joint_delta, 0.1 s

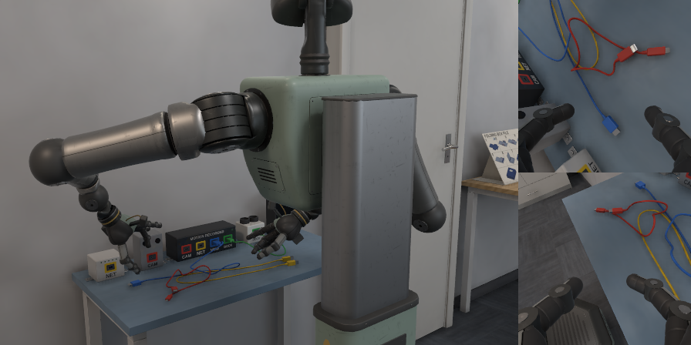R joints -12 31 -4 121 -69 -14 126, 376 -79 886, 24 79 -57, 92 -36 -12, 46, tips 0 -32 145, 23 103 129, 0 31 147, -23 102 129. L joints 70 54 -88 88 -55 17 68, 547 212 895, 3 -56 -83, -56 68 -48, 73, tips 0 52 145, 23 -102 129, 0 -39 141, -23 -101 130. Torso joints 798. Base. Camera -818 795 1423, 79 -58 -20, -59 -80 -1

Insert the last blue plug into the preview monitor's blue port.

R552515480473502510544501t500499500i500500501m500500500r500500500 L522481468482502492366483t500491497i500500501m500510489r500498498 B500500500
